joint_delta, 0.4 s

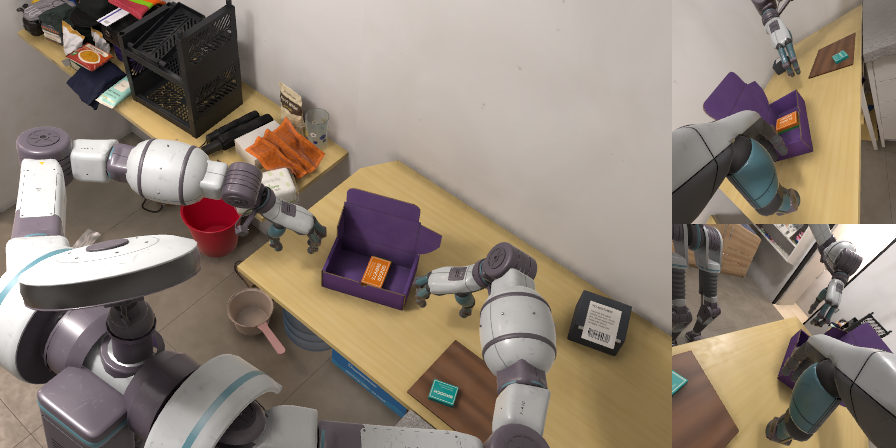R joints 79 57 -73 89 113 -73 -83, 667 -292 1016, 13 3 -99, -25 97 0, 77, tips 21 9 154, 30 107 154, 5 106 155. L joints 83 54 -84 120 62 -53 15, 601 95 1020, 8 6 -99, -59 81 0, 60, tips 22 -17 153, 30 -98 154, 6 -98 154. Torso joints 549. Base. Camera -294 -599 2486, 53 34 -77, 57 -82 3

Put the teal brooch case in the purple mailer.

R448614509597525522469501t500500500i500500500m500500500 L499499499499499500500499t500500500i500500500m500500500 B500500500
